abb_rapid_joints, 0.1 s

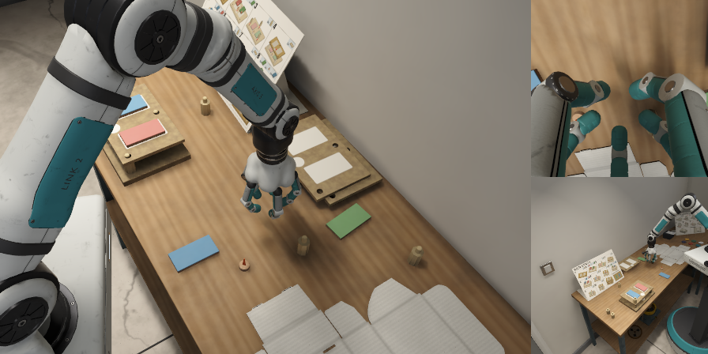R joints -37 39 108 0 34 84, 467 308 102, 0 0 -100, 67 -74 0, 42, tips 0 -29 146, 28 -9 147, 17 23 147, -17 23 146, -27 -9 146. Torso joints 802. Base. Camera 306 -334 984, 15 62 -77, 98 -19 4
MoveAbsJ [-37.0,38.8,107.5,0.4,33.6,84.2], vmax, fine, tool0;
g_MoveTo 41.9;
Set_thumb [0.0,-28.7,146.5];
Set_index [27.7,-9.1,146.6];
Set_middle [17.3,23.3,146.7];
Set_ring [-17.2,23.5,146.4];
Set_little [-27.3,-8.9,146.2];
Set_torso [802.3];
Set_base [0.0,0.0,0.0];

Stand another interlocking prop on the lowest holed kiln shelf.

MoveAbsJ [-30.2,40.9,105.1,-0.1,34.0,78.4], vmax, fine, tool0;
g_MoveTo 42.0;
Set_thumb [0.0,-28.6,146.5];
Set_index [27.8,-9.1,146.6];
Set_middle [17.4,23.3,146.7];
Set_ring [-17.4,23.5,146.3];
Set_little [-27.2,-9.0,146.1];
Set_base [-0.1,0.1,0.0];
